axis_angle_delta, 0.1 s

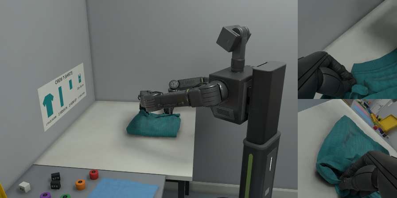R 530 -59 16, -3 8 -100, -37 92 8, 0, tips 13 36 105, 19 45 106, 3 40 106, -10 38 102, -24 40 92. L 668 28 18, 7 -6 -100, -76 65 -9, 0, tips 10 -40 103, 19 -43 106, 2 -41 107, -11 -38 102, -23 -40 92. Base. Camera -613 1293 775, 66 -67 -34, -72 -70 -3

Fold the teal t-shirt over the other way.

right position: 0.4 -0.5 -0.3; rotation: -0.06 0.12 -0.99 0.4; thumb: 0.5 3.8 -2.2; index: -0.3 -2.1 -1.1; middle: 0.1 -1.2 -0.7; ring: 0.0 0.0 0.0; little: 0.0 0.1 0.0
left position: 0.4 -0.4 -0.1; rotation: -0.10 -0.28 0.95 0.4; gripper: 0.1; thumb: 0.7 -2.7 -1.7; index: -0.4 2.1 -1.1; middle: 0.3 1.3 -0.7; ring: 0.0 -0.1 0.0; little: 0.0 0.0 0.0
base: 0.0 0.0 0.0
